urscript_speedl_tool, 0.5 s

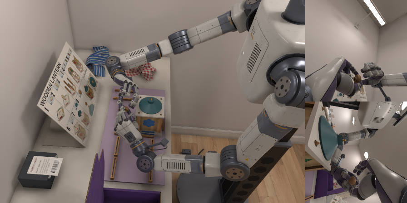R -42 776 713, -11 39 -92, 78 -55 -32, 42, tips 15 18 124, 23 75 125, 6 75 125, -10 40 66, -21 39 59. L -44 782 693, -23 -4 97, 61 77 17, 11, tips 15 -27 124, 15 -63 125, 7 -44 68, -9 -40 60, -20 -38 54. Base. Camera 997, 6 72 69, 100 -8 0

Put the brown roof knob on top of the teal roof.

speedl(in_tool([0.000, 0.001, 0.012, 0.00, 0.00, 0.00]), a=5) # right
rq_move(149) # right
set_thumb([0.000, 0.005, 0.000]) # right
set_index([0.000, -0.005, 0.000]) # right
set_middle([0.000, -0.007, 0.000]) # right
set_ring([0.000, 0.000, 0.000]) # right
set_little([0.000, 0.000, 0.000]) # right
speedl(in_tool([0.000, 0.000, 0.000, 0.00, 0.00, 0.00]), a=5) # left
rq_move(255) # left
set_thumb([0.000, 0.000, 0.000]) # left
set_index([0.000, 0.000, 0.000]) # left
set_middle([0.000, 0.000, 0.000]) # left
set_ring([0.000, 0.000, 0.000]) # left
set_little([0.000, 0.000, 0.000]) # left
set_base([0.000, 0.000, 0.000])
